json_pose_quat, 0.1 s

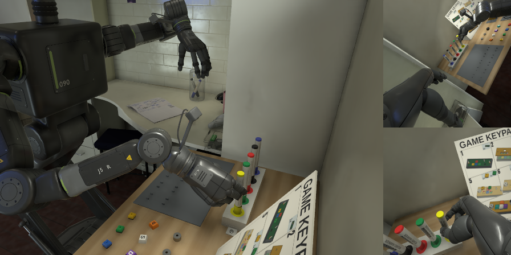R 645 -58 105, 36 66 -65, 88 -48 0, 7, tips 13 30 124, 16 59 126, 6 45 64, -10 43 56, -22 42 51. L 336 274 266, 0 -1 -100, -91 42 -1, 96, tips 15 12 123, 21 -106 124, 4 -106 125, -13 -107 122, -28 -104 102. Base. Camera 778 -550 513, -42 79 -45, 88 47 1
{"right": {"position": [0.645, -0.058, 0.105], "rotation": [0.212, -0.782, -0.465, -0.358], "gripper": 0.007, "thumb": [0.013, 0.030, 0.124], "index": [0.016, 0.059, 0.126], "middle": [0.006, 0.045, 0.064], "ring": [-0.010, 0.043, 0.056], "little": [-0.022, 0.042, 0.051]}, "left": {"position": [0.336, 0.274, 0.266], "rotation": [0.000, 0.538, -0.843, 0.004], "gripper": 0.096, "thumb": [0.015, 0.012, 0.123], "index": [0.021, -0.106, 0.124], "middle": [0.004, -0.106, 0.125], "ring": [-0.013, -0.107, 0.122], "little": [-0.028, -0.104, 0.102]}, "base": [0.000, 0.000, 0.000]}

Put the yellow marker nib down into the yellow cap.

{"right": {"position": [0.647, -0.056, 0.105], "rotation": [0.205, -0.788, -0.468, -0.345], "gripper": 0.008, "thumb": [0.013, 0.028, 0.124], "index": [0.015, 0.061, 0.126], "little": [-0.021, 0.041, 0.052]}}
